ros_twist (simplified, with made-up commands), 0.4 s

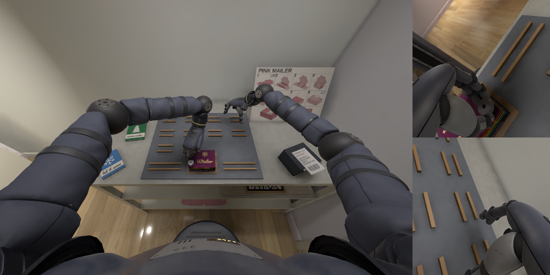R 681 -150 89, 1 2 -100, 71 71 2, 95, tips 16 -9 124, 24 102 126, 7 102 126, -10 40 66, -21 39 59. L 468 67 72, 0 -1 -100, 91 -42 0, 19, tips 16 -29 124, 23 -63 125, 6 -63 125, -10 -42 56, -22 -41 51. Base. Head 0 52. Camera 125 0 615, 61 0 -79, 0 -100 0

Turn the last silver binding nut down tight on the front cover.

right_twist: {linear: {x: 0.000, y: 0.000, z: 0.000}, angular: {x: 0.00, y: 0.00, z: 0.00}}
right_gripper: {position: 0.095}
right_thumb: {thumb_x: 0.000, thumb_y: 0.000, thumb_z: 0.000}
right_index: {index_x: 0.000, index_y: 0.000, index_z: 0.000}
right_middle: {middle_x: 0.000, middle_y: 0.000, middle_z: 0.000}
right_ring: {ring_x: 0.000, ring_y: 0.000, ring_z: 0.000}
right_little: {little_x: 0.000, little_y: 0.000, little_z: 0.000}
left_twist: {linear: {x: 0.001, y: -0.002, z: 0.000}, angular: {x: 0.00, y: 0.02, z: -1.22}}
left_gripper: {position: 0.004}
left_thumb: {thumb_x: -0.003, thumb_y: 0.000, thumb_z: 0.000}
left_index: {index_x: 0.000, index_y: 0.000, index_z: 0.000}
left_middle: {middle_x: 0.000, middle_y: -0.003, middle_z: 0.002}
left_ring: {ring_x: 0.000, ring_y: 0.000, ring_z: 0.000}
left_little: {little_x: -0.001, little_y: -0.003, little_z: -0.001}
cmd_vel: {linear: {x: 0.000, y: 0.000}, angular: {z: 0.000}}
head: {pan: 0.00, tilt: 0.00}
